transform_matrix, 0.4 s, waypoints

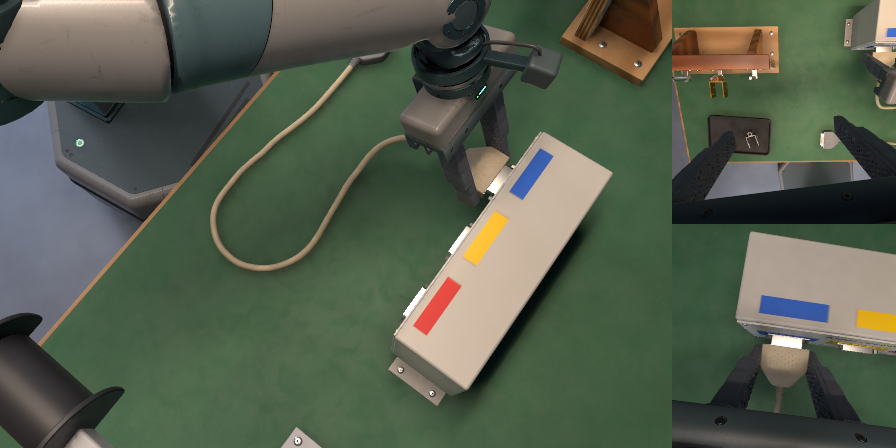R 800 -109 63, 35 -4 -94, -13 -99 0, 54. L 732 135 285, 0 0 -100, 0 -100 0, 128. Camera 828 -409 715, -21 24 -95, 87 49 -7
right matrix: 0.928 -0.134 0.348 0.800 -0.126 -0.991 -0.045 -0.109 0.351 -0.002 -0.936 0.063; gripper: 0.054
left matrix: 1.000 0.001 -0.004 0.732 0.001 -1.000 0.002 0.135 -0.004 -0.002 -1.000 0.285; gripper: 0.128

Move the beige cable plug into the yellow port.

right matrix: 0.933 -0.132 0.336 0.786 -0.125 -0.991 -0.044 -0.106 0.338 -0.001 -0.941 0.065; gripper: 0.044
left matrix: 1.000 0.001 -0.001 0.729 0.001 -1.000 0.002 0.135 -0.001 -0.002 -1.000 0.287
